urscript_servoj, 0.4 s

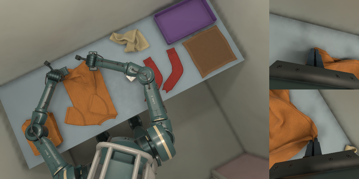R joints 85 16 -98 64 77 -69 -12, 623 -85 854, 29 1 -96, 86 -44 25, 3. L joints 80 18 -94 57 71 -63 45, 662 132 827, 37 0 -93, 0 -100 -1, 4. Torso joints 357. Base. Camera 207 -154 2061, 12 -6 -99, -45 -89 0
servoj([1.4909, 0.2794, -1.7045, 1.1205, 1.3450, -1.2003, -0.2117]) # right
rq_move(248) # right
servoj([1.4004, 0.3087, -1.6453, 0.9908, 1.2305, -1.0990, 0.7834]) # left
rq_move(247) # left
set_torso([0.357])
set_base([0.000, 0.000, 0.0000])

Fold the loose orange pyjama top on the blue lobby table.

servoj([1.4864, 0.2728, -1.7042, 1.0838, 1.3355, -1.1786, -0.2712]) # right
rq_move(246) # right
servoj([1.4050, 0.3026, -1.6454, 0.9792, 1.2281, -1.1030, 0.7770]) # left
rq_move(245) # left
set_base([0.000, 0.000, -0.0001])
